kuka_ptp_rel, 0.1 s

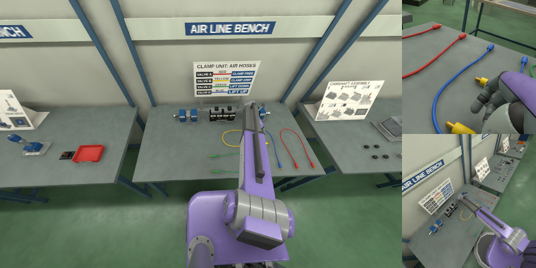R joints 17 75 241 -36 -102 166, 617 -320 25, 5 -44 -90, -99 -12 0, 14, tips 17 25 104, 18 70 105, 6 37 87, -9 31 78, -18 32 70. Torso joints 707. Base. Camera 28 167 855, 57 -3 -82, -5 -100 0

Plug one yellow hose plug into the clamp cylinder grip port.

PTP_REL {A1 -0.01, A2 -0.31, A3 1.1, A4 0.04, A5 0.25, A6 0.19}
GRIP(13.4)
